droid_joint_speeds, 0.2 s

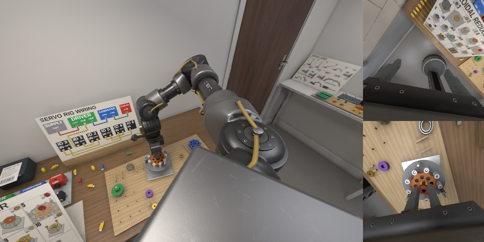R joints 91 56 -119 113 -63 -10 -84, 424 -390 130, 0 1 -100, 75 -66 0, 23. L joints 132 40 -122 96 -84 30 139, 521 359 445, 0 0 -100, 0 -100 0, 110. Torso joints 850. Base. Head -60 42. Camera 92 -73 753, 37 -64 -67, -87 -50 0

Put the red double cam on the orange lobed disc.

[-0.05, 0.00, -0.01, -0.05, 0.05, -0.02, -0.04, 0.85, 0.00, -0.01, 0.01, 0.01, 0.00, 0.00, 0.01, 0.00, 0.000, 0.000, 0.000, 0.00, 0.00, 0.00]
